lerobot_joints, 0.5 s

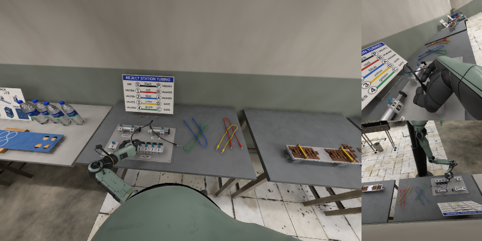R joints -44 16 84 -70 -96 155, 627 183 92, 88 -15 -45, -16 -99 1, 9, tips 25 36 130, 25 73 131, 8 54 76, -14 52 67. Torso joints 670. Base. Head -15 48. Camera 106 -20 799, 65 -17 -74, -26 -97 0
{"j1.pos": -43.6, "j2.pos": 16.2, "j3.pos": 83.6, "j4.pos": -70.2, "j5.pos": -96.5, "j6.pos": 154.6, "grip.pos": 8, "thumb_x.pos": 25.0, "thumb_y.pos": 35.9, "thumb_z.pos": 130.1, "index_x.pos": 24.6, "index_y.pos": 73.3, "index_z.pos": 130.9, "middle_x.pos": 8.4, "middle_y.pos": 54.0, "middle_z.pos": 75.8, "ring_x.pos": -14.1, "ring_y.pos": 52.4, "ring_z.pos": 66.9, "t1.pos": 670.2, "forward.pos": 0.0, "left.pos": 0.0, "turn_left.pos": 0.0, "pan.pos": -14.8, "tilt.pos": 47.9}

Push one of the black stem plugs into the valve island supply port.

{"j1.pos": -43.6, "j2.pos": 16.2, "j3.pos": 83.4, "j4.pos": -70.3, "j5.pos": -96.5, "j6.pos": 154.7, "grip.pos": 0, "thumb_x.pos": 22.1, "thumb_y.pos": 42.6, "thumb_z.pos": 128.4, "index_x.pos": 24.8, "index_y.pos": 68.4, "index_z.pos": 130.8, "middle_x.pos": 7.4, "middle_y.pos": 52.6, "middle_z.pos": 90.1, "ring_x.pos": -13.8, "ring_y.pos": 47.9, "ring_z.pos": 79.4, "t1.pos": 670.1, "forward.pos": 0.2, "left.pos": 0.0, "turn_left.pos": 0.0, "pan.pos": -14.8, "tilt.pos": 47.9}
